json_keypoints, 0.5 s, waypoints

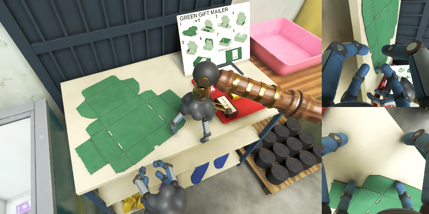R 677 -204 839, 0 1 -100, 15 99 1, 149, tips 0 -83 179, 83 0 179, 0 86 179, -84 0 179. L 569 63 891, 90 -13 -41, 39 66 64, 44, tips 0 32 179, 32 0 179, 0 -32 179, -32 0 179. Base. Camera 362 152 1530, 53 -33 -78, -53 -85 0
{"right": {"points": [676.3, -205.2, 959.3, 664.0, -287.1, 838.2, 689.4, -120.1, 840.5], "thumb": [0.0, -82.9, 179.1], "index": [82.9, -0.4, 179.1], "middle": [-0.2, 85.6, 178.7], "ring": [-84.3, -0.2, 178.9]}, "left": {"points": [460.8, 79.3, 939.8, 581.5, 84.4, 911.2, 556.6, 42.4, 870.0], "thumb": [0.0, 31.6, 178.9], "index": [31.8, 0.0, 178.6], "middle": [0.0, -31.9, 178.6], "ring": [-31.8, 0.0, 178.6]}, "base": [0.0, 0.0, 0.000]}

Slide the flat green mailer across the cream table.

{"right": {"points": [701.7, -205.3, 976.7, 693.0, -284.2, 856.5, 710.2, -125.8, 856.9], "thumb": [0.0, -83.0, 179.1], "index": [83.1, -0.6, 179.0], "middle": [-0.3, 75.3, 179.7], "ring": [-82.3, -0.1, 179.5]}, "left": {"points": [461.0, 78.9, 939.6, 581.8, 84.1, 911.1, 556.7, 41.8, 869.7], "index": [32.1, 0.0, 178.4], "middle": [0.0, -32.1, 178.4], "ring": [-32.1, 0.0, 178.4]}}
